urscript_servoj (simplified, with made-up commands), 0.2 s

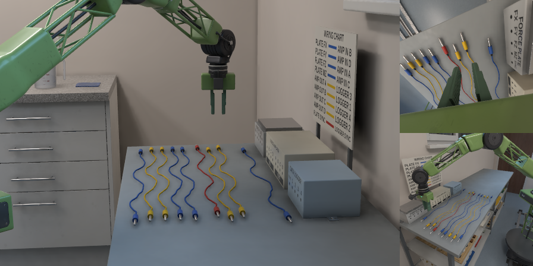R joints -6 56 64 0 60 -39, 1070 113 128, -1 0 -100, 71 -71 0, 24. Torso joints 658. Base. Camera -434 -1349 538, 68 70 -22, 72 -70 -1
servoj([-0.1120, 0.9796, 1.1250, -0.0026, 1.0462, -0.6726])
rq_move(196)
set_torso([0.658])
set_base([0.000, 0.000, 0.0000])

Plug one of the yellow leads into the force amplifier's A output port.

servoj([-0.1177, 1.0358, 1.0236, 0.0034, 1.0804, -0.7310])
set_base([0.000, 0.000, -0.0002])
